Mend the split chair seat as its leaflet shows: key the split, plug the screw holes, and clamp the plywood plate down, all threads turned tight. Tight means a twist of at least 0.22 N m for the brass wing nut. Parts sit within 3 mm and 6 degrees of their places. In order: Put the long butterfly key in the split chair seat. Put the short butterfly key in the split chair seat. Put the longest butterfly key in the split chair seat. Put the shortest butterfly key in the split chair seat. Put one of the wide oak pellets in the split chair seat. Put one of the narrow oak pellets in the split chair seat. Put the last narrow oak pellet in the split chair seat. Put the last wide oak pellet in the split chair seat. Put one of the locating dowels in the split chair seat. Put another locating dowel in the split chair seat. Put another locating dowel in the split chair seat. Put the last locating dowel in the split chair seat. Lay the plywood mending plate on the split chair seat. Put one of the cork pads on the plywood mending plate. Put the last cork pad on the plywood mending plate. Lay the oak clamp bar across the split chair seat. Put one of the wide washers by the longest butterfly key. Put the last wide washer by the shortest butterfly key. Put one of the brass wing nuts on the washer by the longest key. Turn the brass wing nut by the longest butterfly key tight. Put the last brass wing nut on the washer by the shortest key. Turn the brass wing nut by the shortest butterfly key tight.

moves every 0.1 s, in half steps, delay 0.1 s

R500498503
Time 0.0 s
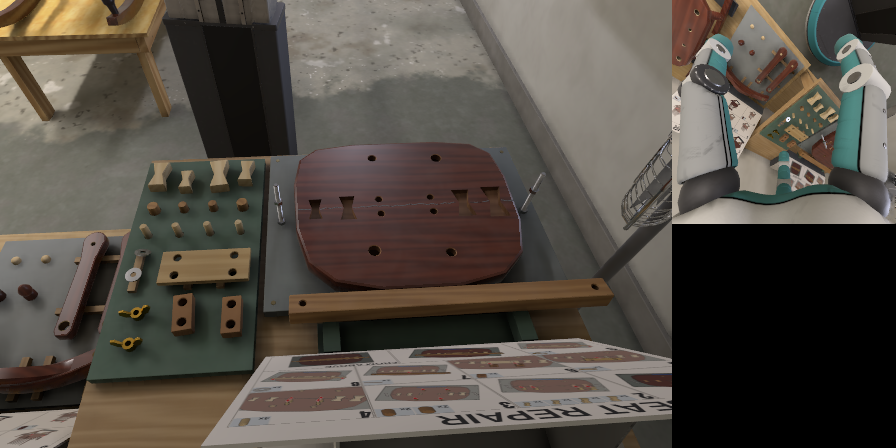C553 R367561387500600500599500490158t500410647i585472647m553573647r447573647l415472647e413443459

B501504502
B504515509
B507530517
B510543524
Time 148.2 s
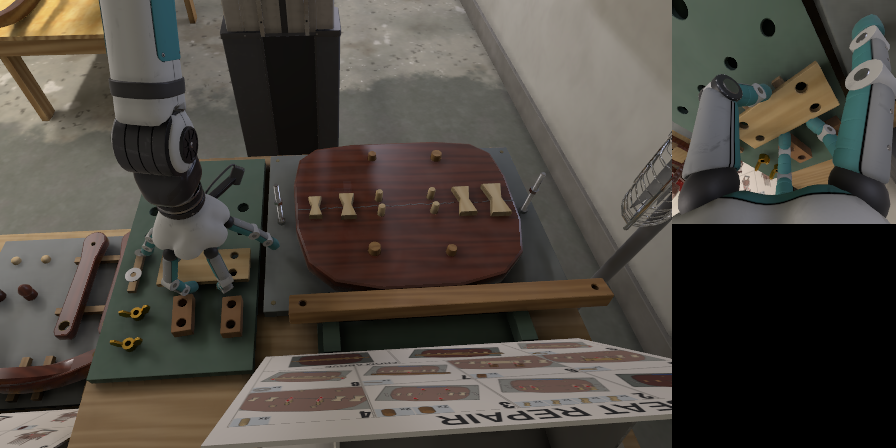C553 R453642335500600500506500400061t500463645i599468640m522532646r478533646l401468640e460493389

R506442505
R516426508
R533422511t500512496i500500499m495489496r503492498l503501502
R550428518
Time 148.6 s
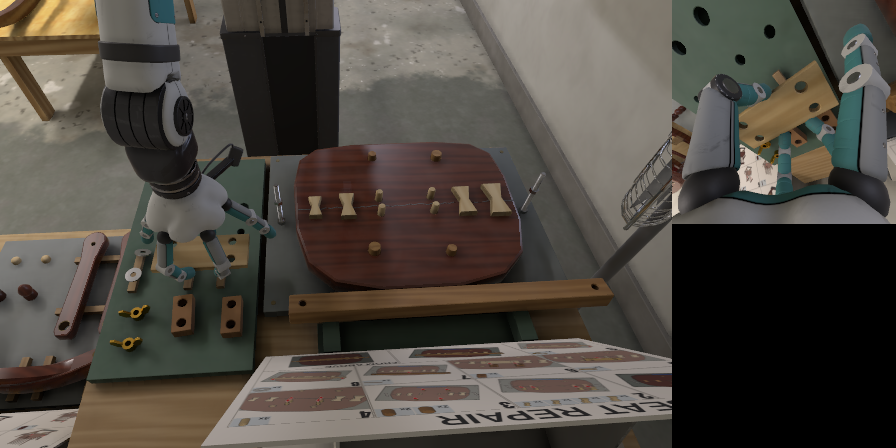C553 R455631335500600500506500400060t500463646i593470644m522531646r478532646l407470643e462484393

R571440525i499500500m496489496
R585450531i496501502
R602464537r503492498l499500499
R611474540
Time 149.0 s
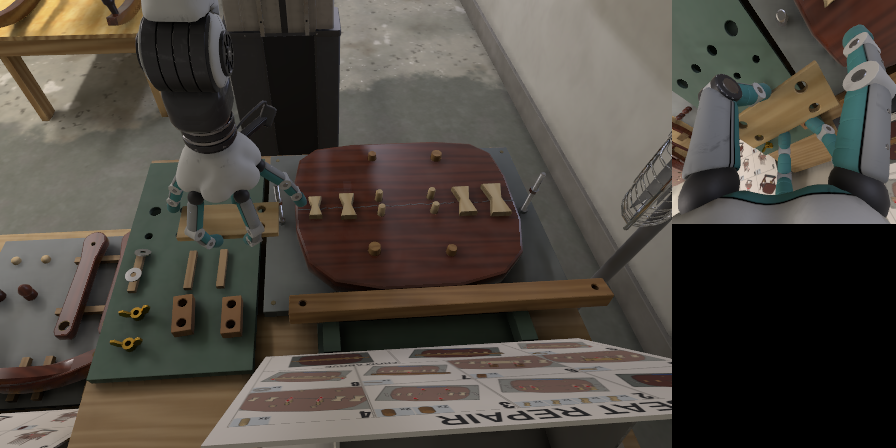C553 R470618340500600499506500400060t500462646i592470644m522531646r478532646l409470645e470473401

R615484542
R617492540m497489497r502492498l502501501
R618500542502498499500
R616504543
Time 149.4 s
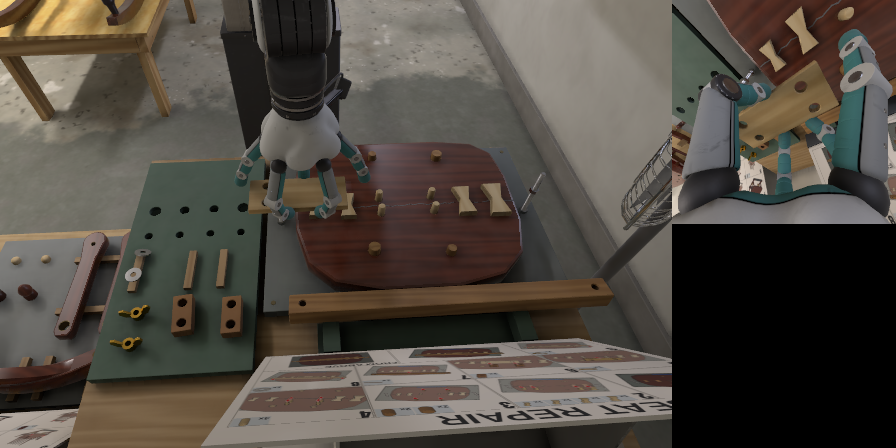C553 R495614349499600500506500400060t500462646i589471645m522531646r478532646l409470644e484468406

R614512543
R610518541
R598528535
R581536529499498498500m497488496
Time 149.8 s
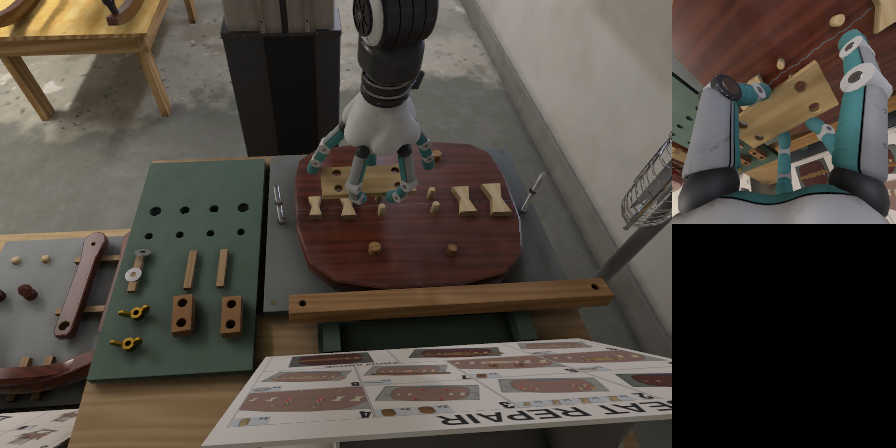C553 R520617358499600500507500400060t500462646i589471645m522531646r478532646l410471645e498469409

R557542520
R535542514
R516536508
R506526505
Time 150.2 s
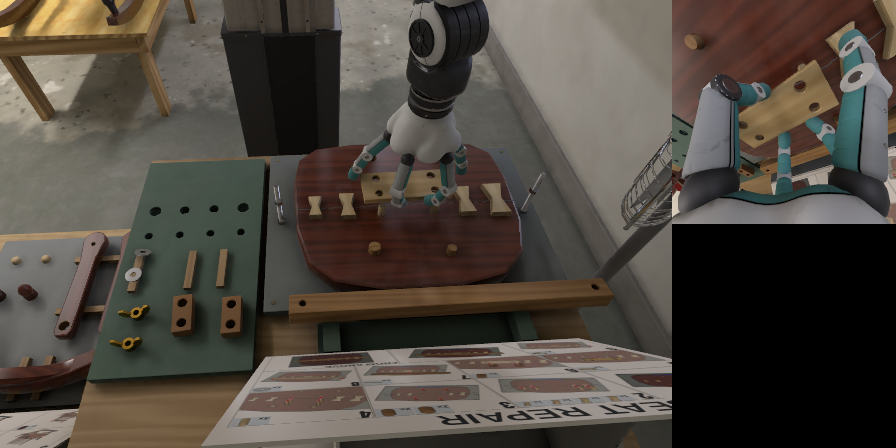C553 R534626362499600500508500400060t500462646i589471645m522531646r478532646l410471645e507476408

R501512504m498488497r501491498
hold
R498498501
hold
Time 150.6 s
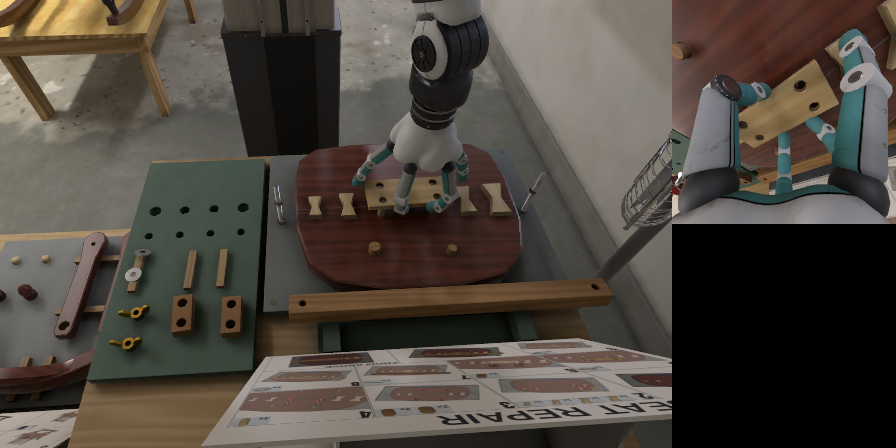C553 R535630363499600500508500400060t500462646i589471645m523530646r478531646l410471645e509479407

Ri504499498l497499498
Ri506498497l495498497
Ri507498496l493498496
Ri506498496l493498496
Ri505499497l494498496
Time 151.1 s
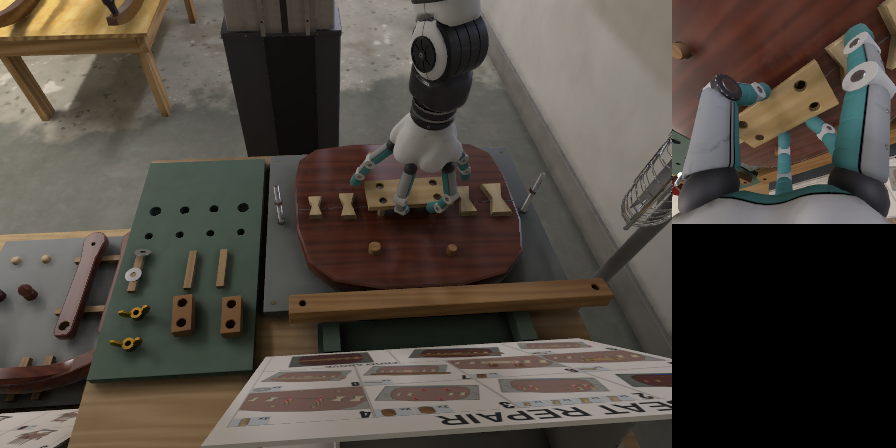C553 R535630363500600500508500400060t500462646i594469643m523530646r478531646l406470643e509479407

Ri506498496l494498496
Ri506498496l495498496
Rl494498496
hold
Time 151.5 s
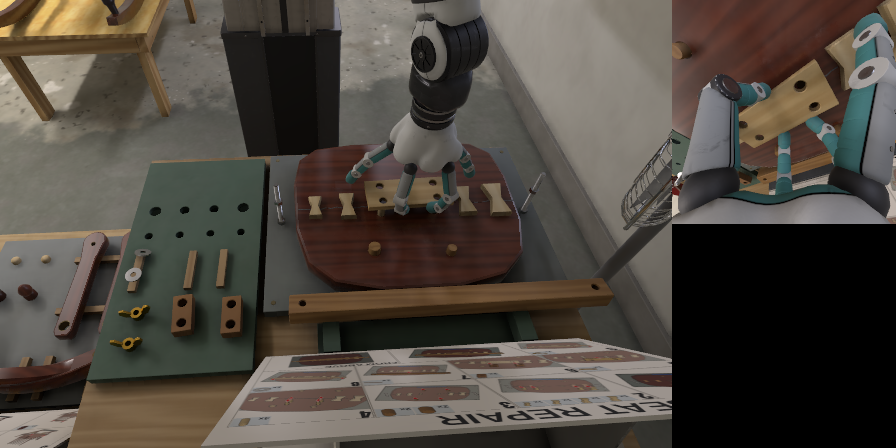C553 R535630363500600500508500400060t500462646i601467638m523530646r478531646l399467638e509479407

hold
R497500500500502500500
R497502500500506500500
R497504500498506501500
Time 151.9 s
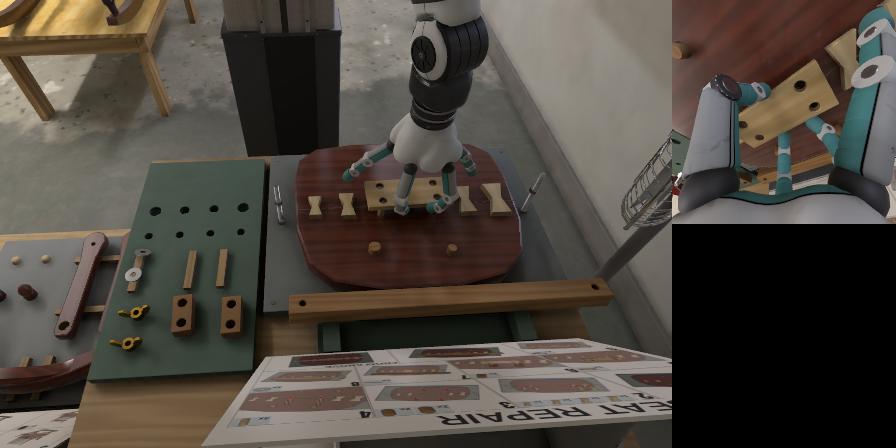C553 R535630363499600500507500400060t500462646i603466637m523530646r478531646l395466635e509479406

R497506500
R498508501
R498510501
R498510501
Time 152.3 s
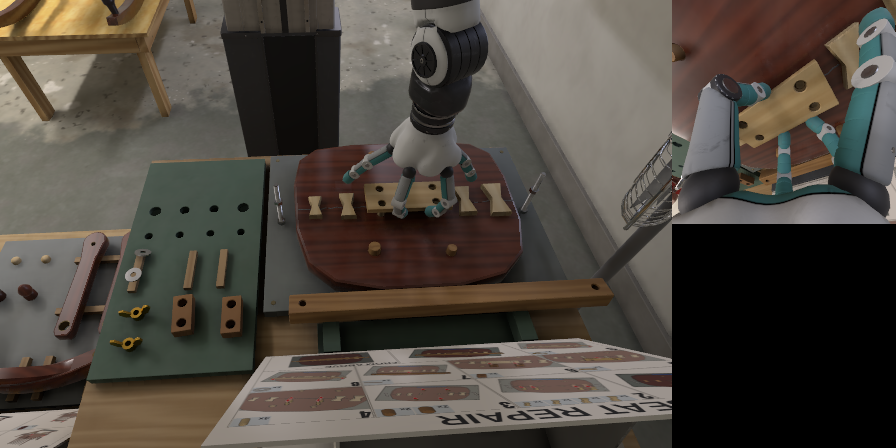C553 R535632362499600499505499400060t500462646i603466637m523530646r478531646l394466635e509480406

R497510502
R497508502
R497508502
R500510503
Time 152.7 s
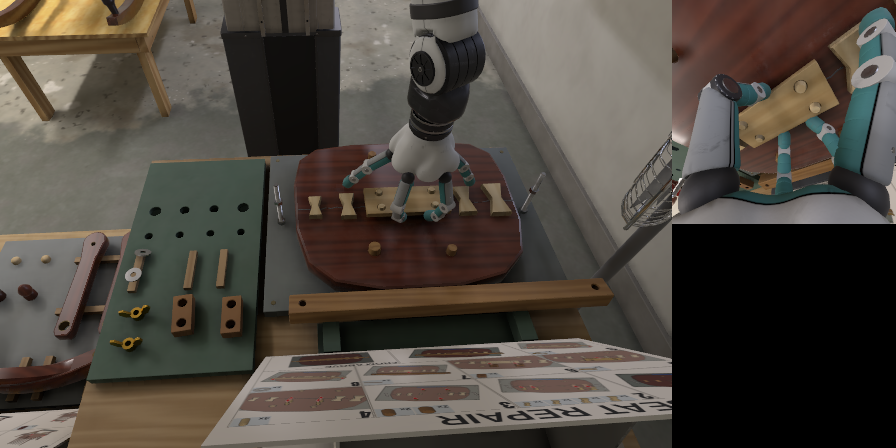C553 R535634362499600499505499400060t500462646i603466637m523530646r478531646l394466635e510482405

hold
R497498502i504499497l498499498
Rt500510497i503499497
Ri503499497l498499497
